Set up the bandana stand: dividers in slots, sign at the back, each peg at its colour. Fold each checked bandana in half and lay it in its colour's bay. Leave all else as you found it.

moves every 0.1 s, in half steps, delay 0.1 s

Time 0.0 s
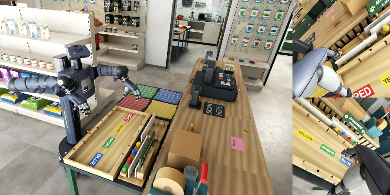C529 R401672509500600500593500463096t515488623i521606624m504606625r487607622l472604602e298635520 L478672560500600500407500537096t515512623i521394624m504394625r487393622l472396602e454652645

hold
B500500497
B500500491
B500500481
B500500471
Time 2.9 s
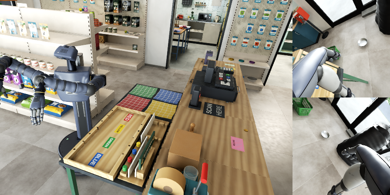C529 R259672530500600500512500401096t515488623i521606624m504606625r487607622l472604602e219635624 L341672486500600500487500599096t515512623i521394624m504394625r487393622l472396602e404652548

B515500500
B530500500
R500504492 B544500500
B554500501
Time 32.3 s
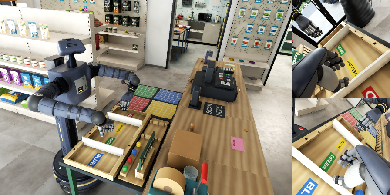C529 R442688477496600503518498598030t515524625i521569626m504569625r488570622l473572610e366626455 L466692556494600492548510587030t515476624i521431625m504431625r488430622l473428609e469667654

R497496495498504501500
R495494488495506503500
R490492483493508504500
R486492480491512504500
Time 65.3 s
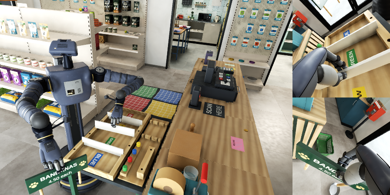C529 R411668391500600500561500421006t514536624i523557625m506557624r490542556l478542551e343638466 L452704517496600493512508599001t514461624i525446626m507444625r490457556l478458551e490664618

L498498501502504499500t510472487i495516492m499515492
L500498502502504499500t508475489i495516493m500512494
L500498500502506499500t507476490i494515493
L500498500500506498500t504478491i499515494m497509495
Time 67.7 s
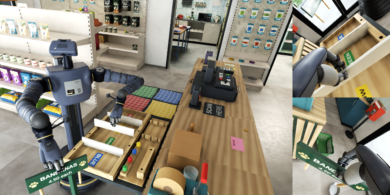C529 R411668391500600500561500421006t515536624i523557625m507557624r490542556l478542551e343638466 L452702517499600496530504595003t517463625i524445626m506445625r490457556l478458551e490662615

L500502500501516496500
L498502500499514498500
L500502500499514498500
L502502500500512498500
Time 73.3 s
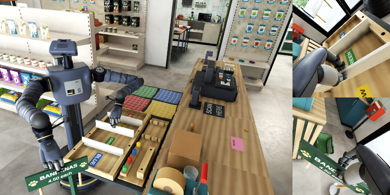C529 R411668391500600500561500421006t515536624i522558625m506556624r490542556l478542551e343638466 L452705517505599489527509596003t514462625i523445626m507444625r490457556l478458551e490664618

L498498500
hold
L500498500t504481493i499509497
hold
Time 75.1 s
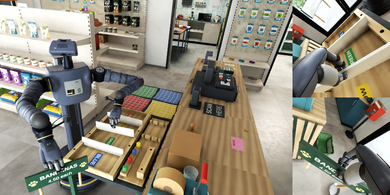C529 R411668391500600500561500421006t515536624i522557625m506556624r490542556l478542551e343638466 L452706517509599489528508596003t515462625i525445626m507444625r490457556l478458551e490664617

hold
L500500500501500502500
L500502500
L502504500501500502500
L502506500501500504500t504480492
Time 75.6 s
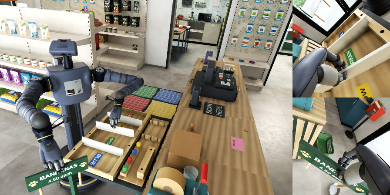C529 R411668391500600500561500421006t515536624i522557625m506556624r490542556l478542551e343638466 L452706517508599490528507596003t515462625i525445626m507444625r490457556l478458551e490664617

L502506500501500504500
L502504500501500504500
L502502500501500504500
L502502499501500502500
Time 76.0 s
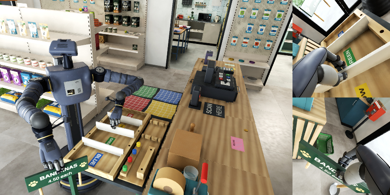C529 R411668391500600500561500421006t515536624i522557625m506556624r490542556l478542551e343638466 L452707517505599491528507596003t516462625i525445626m507444625r490457556l478458551e490664617

hold
hold
hold
L502502500500500502500
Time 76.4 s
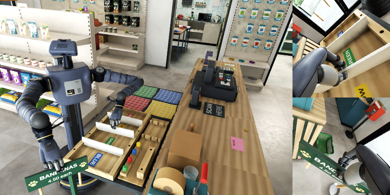C529 R411668391500600500561500421006t515536624i522557625m506556624r490542556l478542551e343638466 L452708517504600492528507596003t516462625i525445626m507444625r490457556l478458551e490664617

hold
L502504500499500504500
L502504500
L502506500501500502500
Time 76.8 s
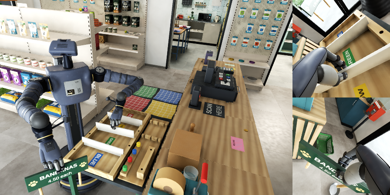C529 R411668391500600500561500421006t515536624i522557625m506556624r490542556l478542551e343638466 L452708517502600491528508596003t516462625i525445626m507444625r490457556l478458551e490665618

L502508500501500502500
L504510499
L504510499500500502500
L504512501
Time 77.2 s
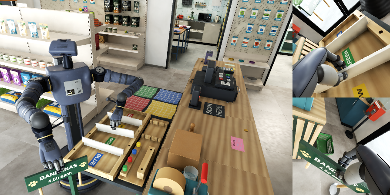C529 R411668391500600500561500421006t515536624i522557625m506556624r490542556l478542551e343638466 L452709517500600492528508596003t517462625i525445626m507444625r490457556l478458551e489665618

L504516501
L504518499501500502500
L500510498
Rt501537481i499485494 L498506501
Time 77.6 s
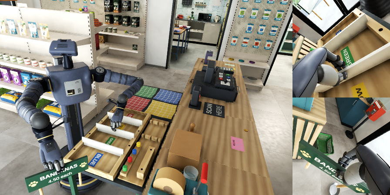C529 R411668391500600500561500421006t515536624i522557625m506556624r490542556l478542551e343638466 L453712517499600492528508596003t517462625i525445626m507443625r490457556l478458551e489666618

L500506502
hold
Ri497488495
hold
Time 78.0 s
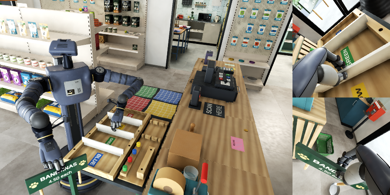C529 R411668391500600500561500421006t514536624i525556624m506557624r490542556l478542551e343638466 L453712517499600492528508596003t516462624i525445626m507443625r490457556l478458551e489666618

L500506502
Lt502486495i498507498m499507497
Lt501495498i499502499m499503499
Lt500501500i500499500m500499500
Lt500502500i500498500m500498500
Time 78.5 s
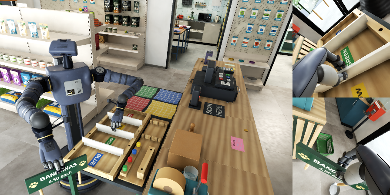C529 R411668391500600500561500421006t514536624i524557625m506557624r490542556l478542551e343638466 L453712517499600492528508596004t516463625i525444626m507443626r490457556l478458551e489666618

Rt503537481i498487495 Lt500503500i500497500m501497500
Lt500504500i500496500m500496500
Lt500508500i500491500m500492500r500501502l501502502
Rt504538480i497489495 Lt499506500i499493500m499495500r500502506l500501503
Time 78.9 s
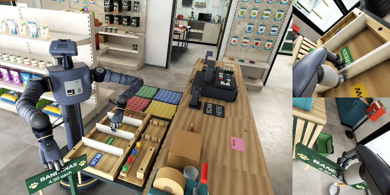C529 R411668391500600500561500421006t514536624i525556625m506557624r490542556l478542551e343638466 L453713517499600492528508596012t516466625i525440626m507439626r490457556l478458551e489666618

Lr500501504l501502505
Lr500501503l500501503
Lr500500502
Ll500500502
Lr500500502
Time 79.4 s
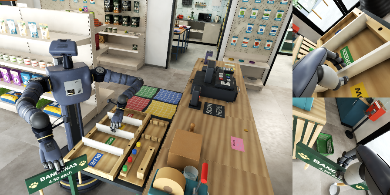C529 R411668391500600500561500421006t514536624i525557624m506557624r490542556l478542551e343638466 L453713517499600492528508596022t515472625i524434626m506435626r490459562l478460556e489666618

Lr500500502
Lr500500502l500500502
Rt505538480i496488495 Lr500500502
Ll501500501
Lr500501501l501500501
Ri497486494 L500494500
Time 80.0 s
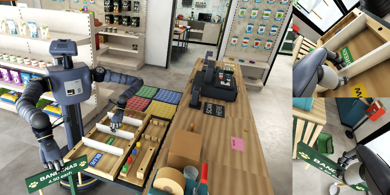C529 R411668391500600500561500421006t514536624i524557625m506556624r490542556l478542551e343638466 L453713517499600492528508596022t515472625i524434626m506435626r490459565l478461559e489666618

L500486500
L500474500
R500498502 L500464500t500503500i500498500m500497500
R500498508 L500454500500498500500t500504500i500497500m500496500e505478497
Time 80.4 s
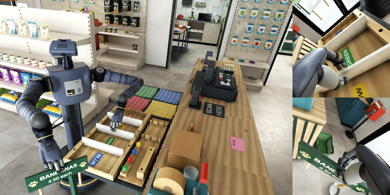C529 R411668391500600500561500421006t514536624i523557625m506556624r490542556l478542551e343638466 L453711517499600492528508596022t515472625i524434626m506435626r490460566l479461560e489665618

R502498517 L500450498
R505498532 L504452491502492500500
R508496545 L508460485502486500500
R511496560 L514468477502478500500
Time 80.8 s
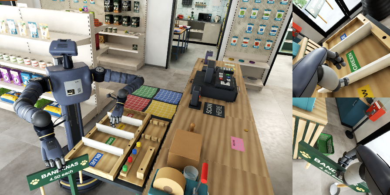C529 R412668395500600500561500421006t514536624i523557625m506556624r490542556l478542551e339640465 L453701516499600493526507596029t515475625i524431626m506431626r490460566l479461560e490661617

R512496571 L517476471502472500500
R515498575 L518480465504470501500
R515496575 L521482464504468501500
R513496575 L521482464502468500500
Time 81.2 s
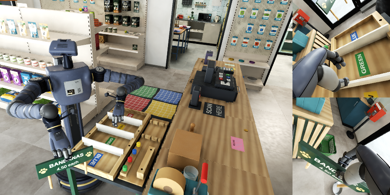C529 R414667409500600499561499420006t514536624i523557625m506556624r490542556l478542551e331642463 L457695510499600495507506600029t515476625i524431626m506431626r490460566l479461560e491661610

R513496575 L520482466502468500500
R514496573e490498500 L520482466504468499500
R516496574502498500500e496492501 L520482466504468499500e496490454
R516496574 L521482464504468501500e496486456
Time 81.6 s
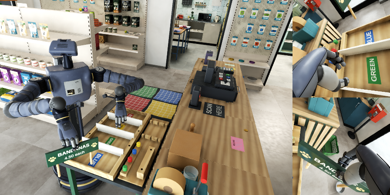C529 R417667425500600499561499420006t514536624i523557625m506556624r490542556l478542551e327643462 L461691503500600497483503599030t515476625i524431626m506431626r490460566l479461560e490660600

R514496573 L520482466502468500500
R511496566 L518484469502472499500
R509496556 L514488475502476499500
R507496539 L511490480502482500500
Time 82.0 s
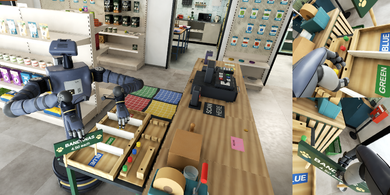C529 R420666440500600500561500421006t514536624i523557625m506556624r490542556l478542551e327642462 L466688495500600499462501592030t515476625i524431626m506431626r490460566l479461560e489657591

R506498526 L507496489502488500500
L503498495
R501498504
hold
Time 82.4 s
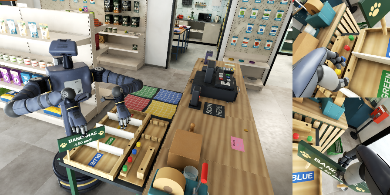C529 R421666446500600500561500421006t514536624i523557625m506556624r490542556l478542551e329642463 L467686493500600501453499588030t515476625i524431626m506431626r490460566l479461560e488657586

hold
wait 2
R498498500
hold
hold
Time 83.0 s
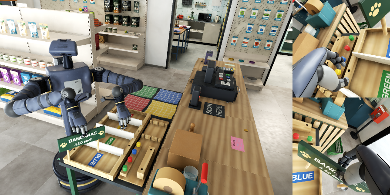C529 R421666446500600500561500421006t514536624i523557625m506556624r490542556l478542551e329642463 L467686492500600500453500588030t515476625i524431626m506431626r490460566l479461560e488657586

hold
B500500503
B500500513
B500500527
R503498503 L501498502 B500500542
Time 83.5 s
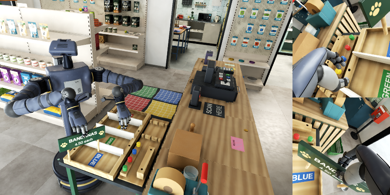C529 R423666446500600500562500422006t514536624i523557625m506556624r490542556l478542551e330642462 L468686494500600501452499588030t515476625i524431626m506431626r490460566l479461560e488657588

L503498505 B500500554
R505498505 L503500505 B500500564
L501500504 B500500570
R501498502 B500500574
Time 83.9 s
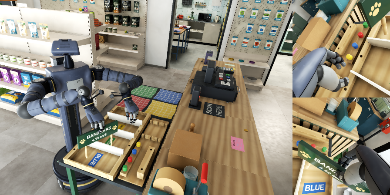C529 R444666459500600500573500432006t514536624i523557625m506556624r490542556l478542551e350642460 L482686512500600501439499579030t515476625i524431626m506431626r490460566l479461560e487656609

B500500575
B500500573
B500500569
B500500561
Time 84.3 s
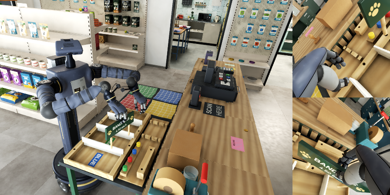C529 R471666482500600500586500450006t514536624i523557625m506556624r490542556l478542551e379642463 L496686543500600500423499564030t515476625i524431626m506431626r490460566l479461560e480657638

B500500551
R497498497 B500500539
B500500526
R497500495 L499500496
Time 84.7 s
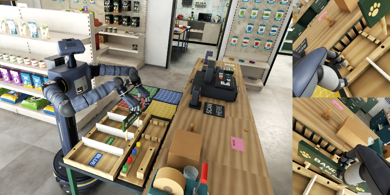C529 R487666502500600500593500464006t514536624i523557625m506556624r490542556l478542551e399642469 L502686566500600500414500551030t515476625i524431626m506431626r490460566l479461560e471657657

R497500495
L499498496
L499498498
hold
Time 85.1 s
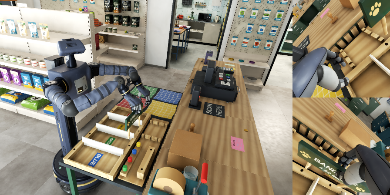C529 R488666504500600500594500465006t514536624i523557625m506556624r490542556l478542551e400642469 L502686568500600500413499550030t515476625i524431626m506431626r490460566l479461560e470657659

hold
hold
hold
R500504500
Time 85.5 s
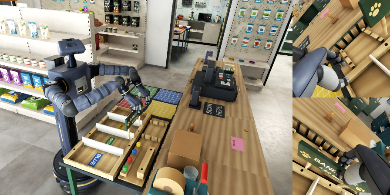C529 R488666504500600500594500465006t514536624i523557625m506556624r490542556l478542551e400642469 L502686568500600500413500550030t515476625i524431626m506431626r490460566l479461560e470657659

R500510502500498500500
R501518504502496500500
R501522502502496500500
R501526502502496500500
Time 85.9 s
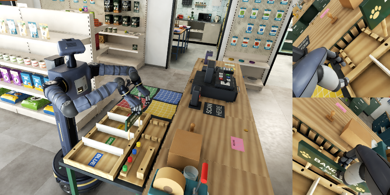C529 R488668504500600501594500467006t514536624i523557625m506556624r490542556l478542551e400643469 L502686568500600500413500550030t515476625i524431626m506431626r490460566l479461560e470657659

R501526502502496500500
R499524504502496500500
R499522504502496500500
R500518502
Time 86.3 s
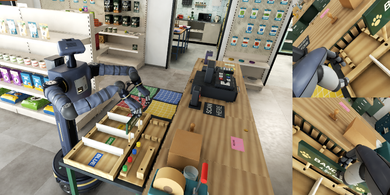C529 R488674505499600502595501469006t514536624i523557625m506556624r490542556l478542551e400647468 L502686568500600500413500550030t515476625i524431626m506431626r490460566l479461560e470657659

R500516500
R500514500
R500512500
R500508500
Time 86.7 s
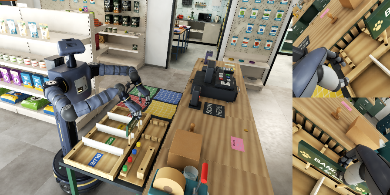C529 R488678505499600503596502471006t514536624i523557625m506556624r490542556l478542551e399649468 L502686568500600500413500550030t515476625i524431626m506431626r490460566l479461560e470657659

R500506500
hold
hold
hold
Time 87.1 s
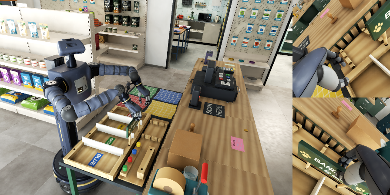C529 R488680505499600503596502470006t514536624i523557625m506556624r490542556l478542551e399650468 L502686568500600500413500550030t515476625i524431626m506431626r490460566l479461560e470657659

R498500500
R498504500
R500506500
R500506500
R498506500502500500500
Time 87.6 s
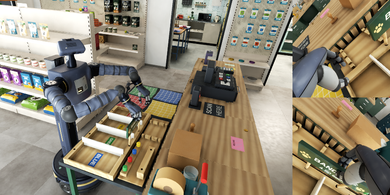C529 R488680505499600503596502470006t514536624i523557625m506556624r490542556l478542551e399650468 L502686568500600500413500550030t515476625i524431626m506431626r490460566l479461560e470657659

R498506500
R498506500
R498506500
R499506498502500499500
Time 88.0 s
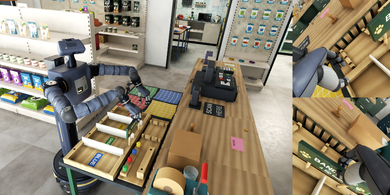C529 R488682505499600504596502470006t514536624i523557625m506556624r490542556l478542551e399651468 L502686568500600500413500550030t515476625i524431626m506431626r490460566l479461560e470657659

R499506498
R499506498
R498504500
hold
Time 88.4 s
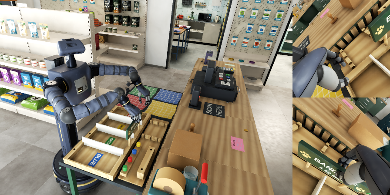C529 R488684504500600505596502470006t514536624i523557625m506556624r490542556l478542551e398652467 L502686568500600500413500550030t515476625i524431626m506431626r490460566l479461560e470657659

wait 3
R500502500
R500504500
R500508500502500500500
R500508500
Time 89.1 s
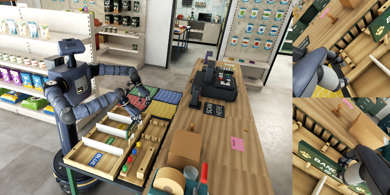C529 R488684504500600505596502470006t514536624i523557625m506556624r490542556l478542551e397653467 L502686568500600500413500550030t515476625i524431626m506431626r490460566l479461560e470657659

R500508500
R500508500
R500508500
R500506500
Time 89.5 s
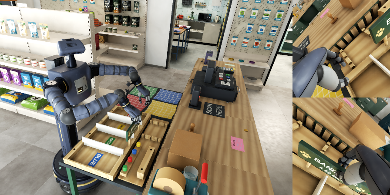C529 R488687504499600506596502470006t514536624i523557625m506556624r490542556l478542551e397654467 L502686568500600500413500550030t515476625i524431626m506431626r490460566l479461560e470657659

R500506500
R500506500
hold
hold
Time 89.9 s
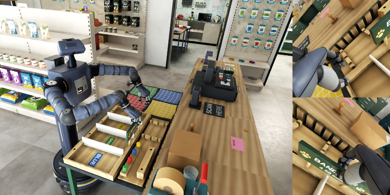C529 R488688504499600505596502470006t514536624i523557625m506556624r490542556l478542551e397655467 L502686568500600500413500550030t515476625i524431626m506431626r490460566l479461560e470657659

R500504502
R500508502
R498512501
R500514500e495502497
R500518500e497498497
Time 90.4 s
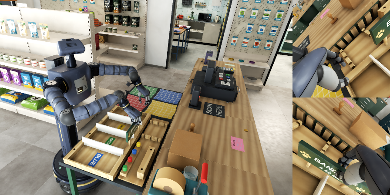C529 R488688504500600505596501471006t514536624i523557625m506556624r490542556l478542551e397655467 L502686568500600500413500550030t515476625i524431626m506431626r490460566l479461560e470657659

R500520500e500502500
hold
R500520500
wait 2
R500516500
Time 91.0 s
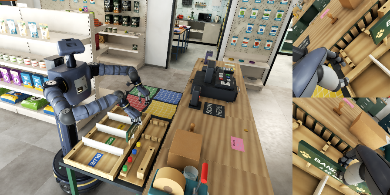C529 R488688504501600505596501471005t514536624i523557625m506556624r490542556l478542551e397654466 L502686568500600500413500550030t515476625i524431626m506431626r490460566l479461560e470657659

R500510500
R500506500
R500502500
hold
R500502500
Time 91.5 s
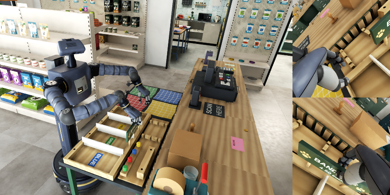C529 R488688504500600506596502471006t514536624i523557625m506556624r490542556l478542551e397654467 L502686568500600500413500550030t515476625i524431626m506431626r490460566l479461560e470657659

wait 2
Rt502521492i500493497m499489494
Rt501500500i500499500m500499500
Rt500499500i500501500m500501500
Rt500498500i499503500m501502500
Rt500498499i500504500m500504500
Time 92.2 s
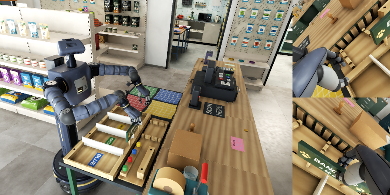C529 R488688504499600506596502471010t515533625i523558625m506557624r490542556l478542551e397654467 L502686568500600500413500550030t515476625i524431626m506431626r490460566l479461560e470657659

Rt500492499i500509500m500509500r500499502l500499501
Rt500491500m500511501r500497503l500500503
Rt500494500m500506501r500498506l500499504
Ri501502501m500502501l501497504
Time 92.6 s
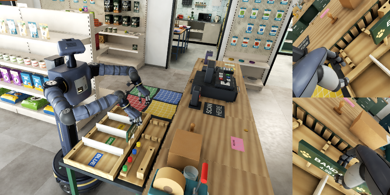C529 R488689504499600506596502471026t515526624i523567625m506568625r490540558l478541553e397654467 L502686568500600500413500550030t515476625i524431626m506431626r490460566l479461560e470657659

Rr500500503l501498505
Rr500500502
Rr500500502
Rr500500502l500500502
